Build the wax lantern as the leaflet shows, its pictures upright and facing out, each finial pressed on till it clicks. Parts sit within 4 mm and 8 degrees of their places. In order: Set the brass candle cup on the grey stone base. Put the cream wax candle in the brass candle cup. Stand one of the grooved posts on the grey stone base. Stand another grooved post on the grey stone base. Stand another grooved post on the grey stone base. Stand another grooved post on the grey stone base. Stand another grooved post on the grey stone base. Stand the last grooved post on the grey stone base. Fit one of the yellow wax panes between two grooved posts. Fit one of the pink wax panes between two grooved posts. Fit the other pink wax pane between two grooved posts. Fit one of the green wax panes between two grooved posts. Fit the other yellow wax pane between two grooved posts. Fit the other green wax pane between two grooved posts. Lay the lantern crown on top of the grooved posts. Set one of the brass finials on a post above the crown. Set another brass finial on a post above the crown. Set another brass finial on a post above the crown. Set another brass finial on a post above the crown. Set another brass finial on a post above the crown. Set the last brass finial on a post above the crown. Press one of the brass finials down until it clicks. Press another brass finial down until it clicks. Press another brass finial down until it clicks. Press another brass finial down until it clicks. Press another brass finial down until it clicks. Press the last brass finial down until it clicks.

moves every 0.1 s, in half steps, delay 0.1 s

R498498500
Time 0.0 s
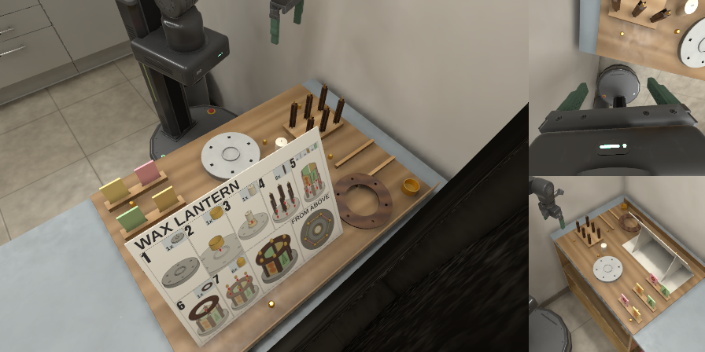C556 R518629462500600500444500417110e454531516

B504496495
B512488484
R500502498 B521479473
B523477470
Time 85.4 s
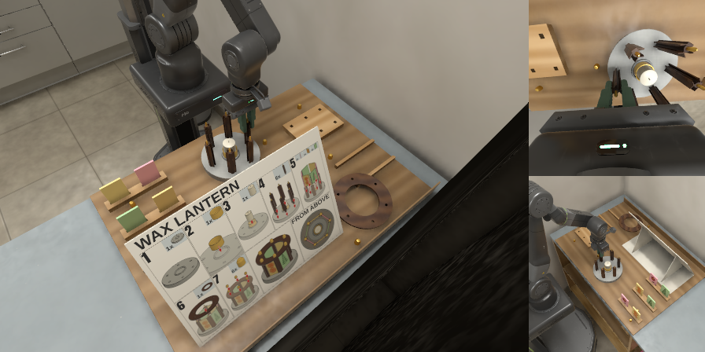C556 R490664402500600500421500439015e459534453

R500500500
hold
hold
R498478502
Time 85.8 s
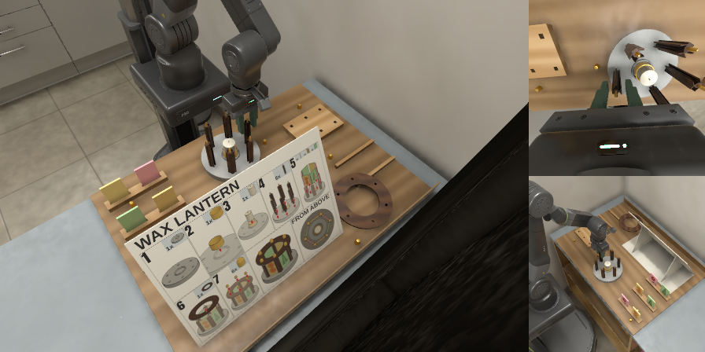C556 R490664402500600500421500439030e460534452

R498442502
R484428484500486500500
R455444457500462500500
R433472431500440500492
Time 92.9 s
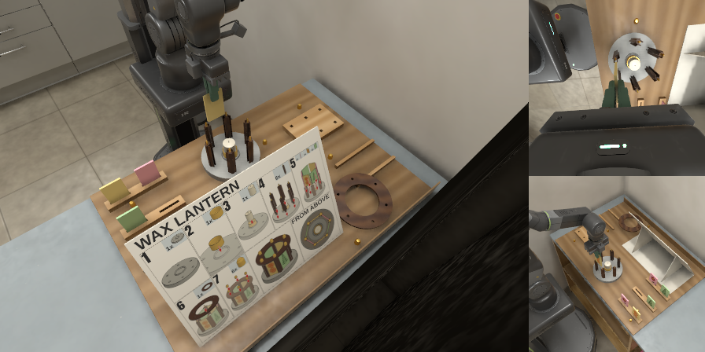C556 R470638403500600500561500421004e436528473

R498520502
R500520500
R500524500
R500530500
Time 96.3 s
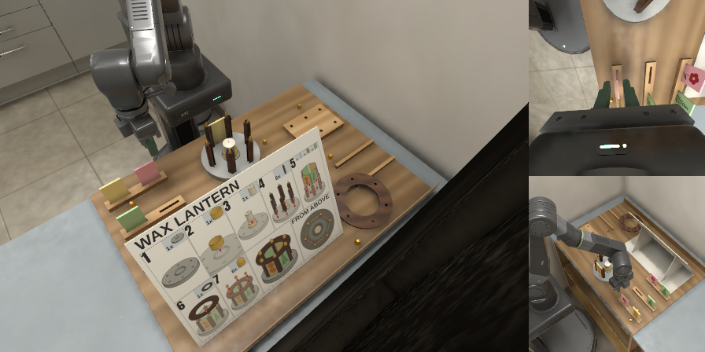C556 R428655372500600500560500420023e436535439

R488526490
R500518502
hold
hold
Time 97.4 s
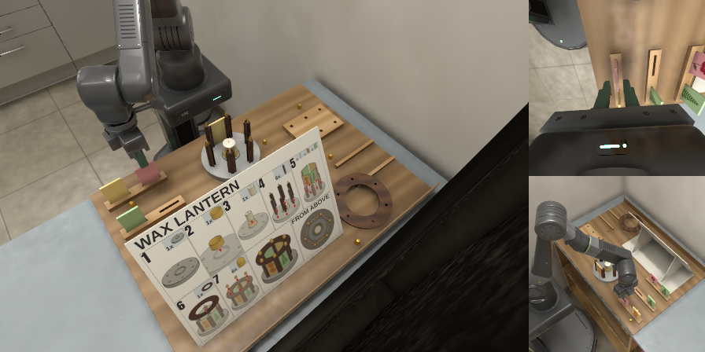C556 R425660370500600500561500420023e436536435

hold
R500516500
R500530500
R500536502
R500532502
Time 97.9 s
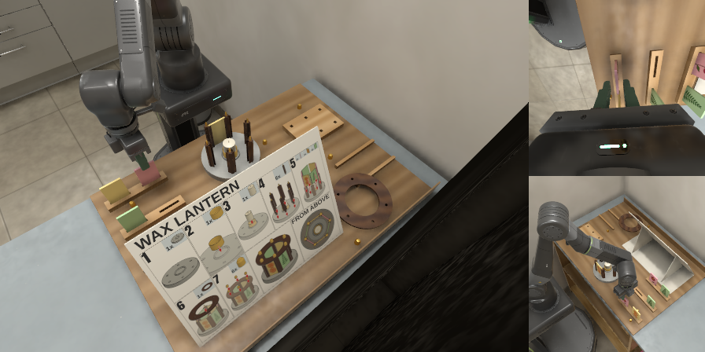C556 R425664370500600500561500420023e436538431

R500524502
R500514502
hold
hold
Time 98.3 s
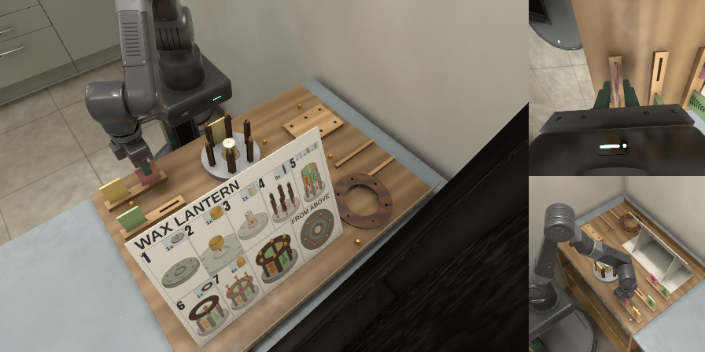C556 R425669370500600500561500420023e437539428

R500498502500500500477
hold
hold
hold
hold
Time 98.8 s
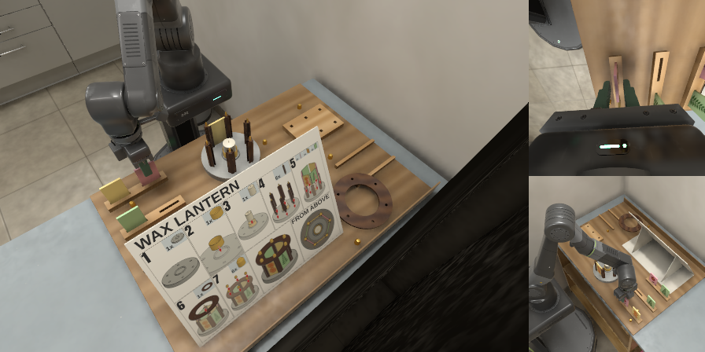C556 R425669370500600500561500420008e437539428

hold
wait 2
R500474502
R504446504500502500500
R524422518498512500500
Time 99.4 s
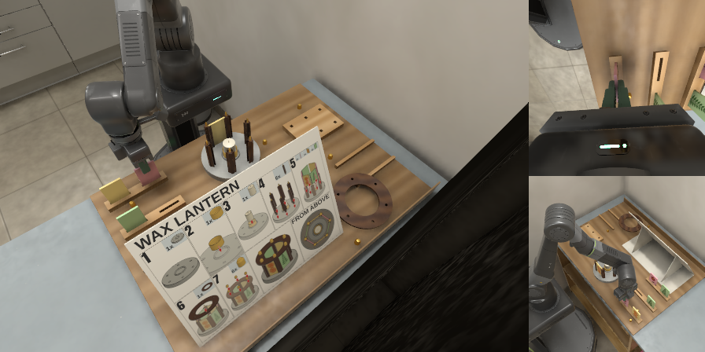C556 R425667370500600500561500420004e436538430

R550414531500524500500
R579422549500538500500
R597440561500550498500
R605448566500554498500
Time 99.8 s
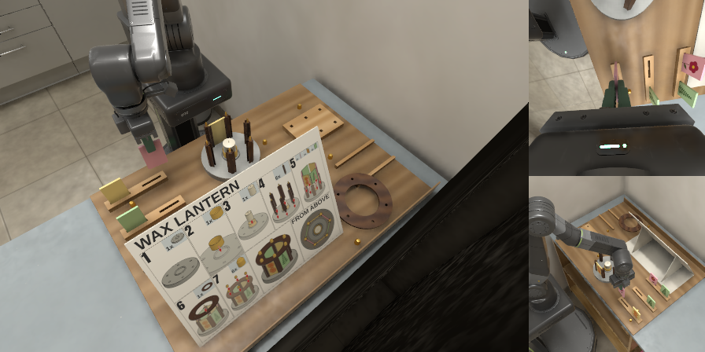C556 R434650376500600500546500411004e438532447

R607450566502554498500
R607450566502556498500
R607450564502556498500
R607450564502556500500
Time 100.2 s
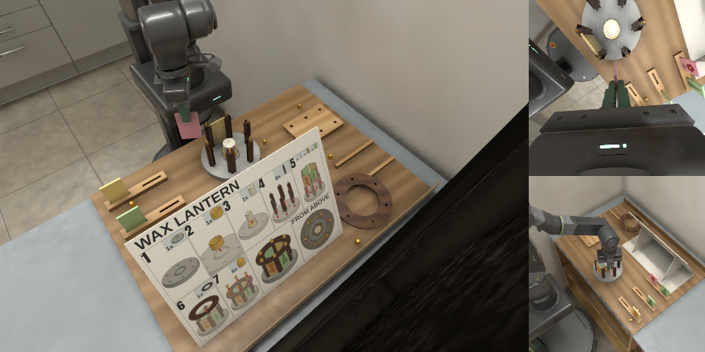C556 R457639390500600499507499400004e439528464

R605456562502554500500
R589490553500544498500
R565524539500532498500
R534536521502518498500
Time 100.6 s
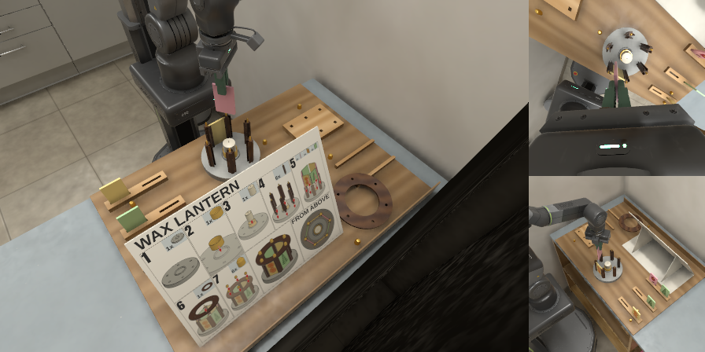C556 R478632403499600499469499405004e437528472

R512530506
R500516500
hold
R500500500
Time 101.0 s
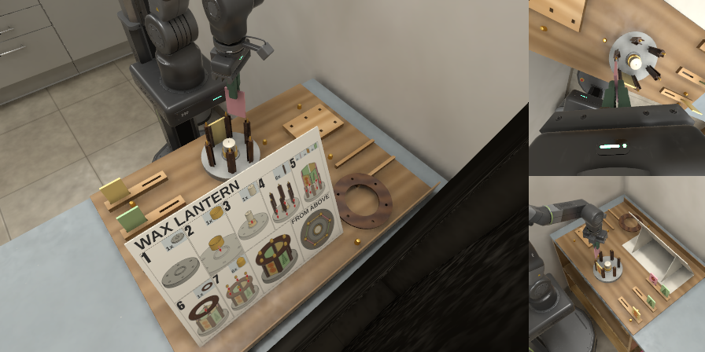C556 R483638405500600500462500408004e440528470

hold
hold
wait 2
R498500498
hold
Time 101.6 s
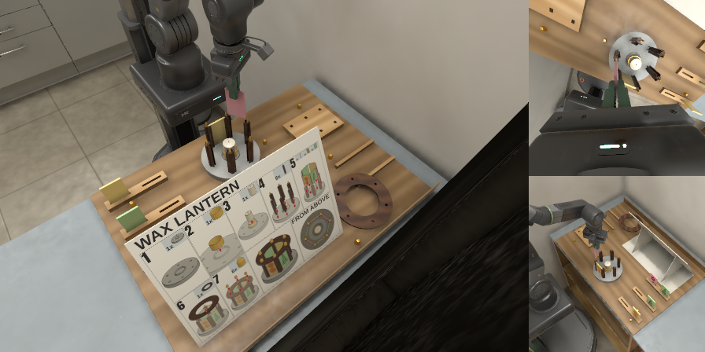C556 R483638405500600500462500408004e440528470

hold
hold
R500506502
R500514502
R500518500
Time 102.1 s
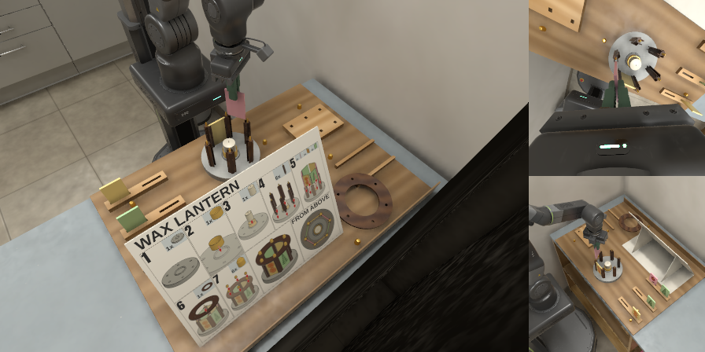C556 R483639405500600500462500408004e441528469

R500518500
R500524502
R498532502
R498542500
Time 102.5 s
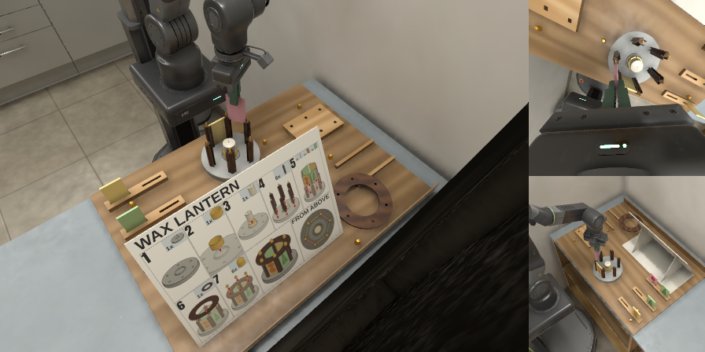C556 R483645405500600500462500408004e444529466

R500554500
R500560500
R500558500
R498546502
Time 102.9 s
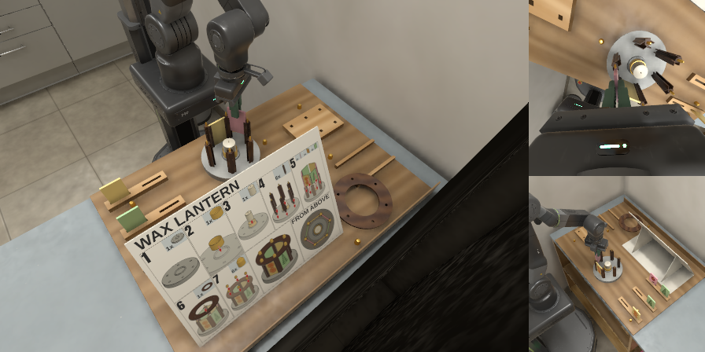C556 R483656405500600500462500408004e449530461

R498536502
R500524502
R500514500
hold
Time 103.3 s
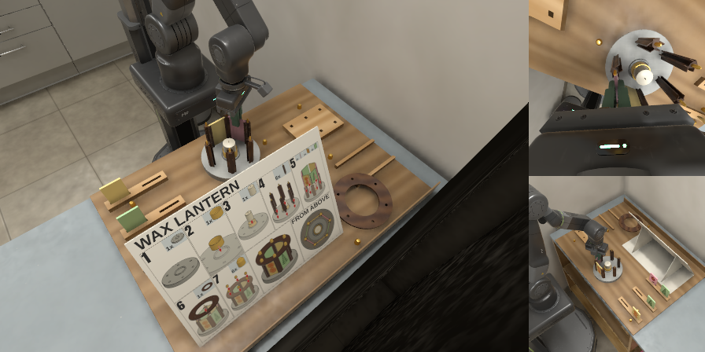C556 R483663405500600500462500408004e455532456

hold
hold
R500500500500502500516
hold
hold
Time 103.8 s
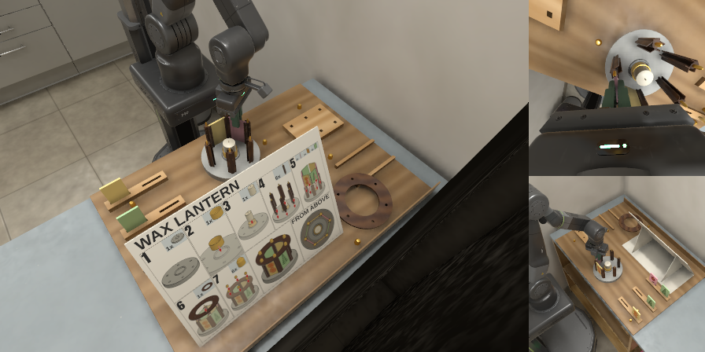C556 R483663405500600500461500408004e455532455

R498500502
hold
hold
R500480500
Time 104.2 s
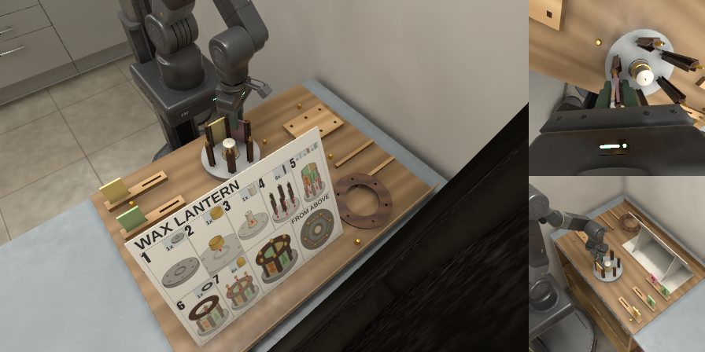C556 R483663405500600500461500408020e455532455

R500448500
R490436478500518500500
R475450436500552500500
R463472399500580500503
